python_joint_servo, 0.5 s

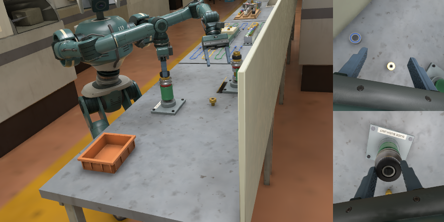R joints 97 -3 -82 72 -85 100 -166, 446 88 176, -1 -1 -100, -88 47 0, 45. L joints 117 56 -114 91 -77 50 2, 598 274 203, 53 -30 -79, -50 -87 0, 78. Torso joints 371. Base. Camera 1579 -593 617, -78 46 -43, 55 83 -11
right.servo_j([1.689, -0.053, -1.436, 1.259, -1.491, 1.742, -2.891])
right.gripper.move(0.045)
left.servo_j([2.033, 0.983, -1.993, 1.589, -1.345, 0.879, 0.035])
left.gripper.move(0.078)
torso.move(0.371)
base.move(0.000, 0.000, 0.000)

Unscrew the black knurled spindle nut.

right.servo_j([1.695, -0.052, -1.439, 1.254, -1.483, 1.736, -2.593])
right.gripper.move(0.060)
left.servo_j([2.033, 0.984, -1.993, 1.589, -1.345, 0.878, 0.034])
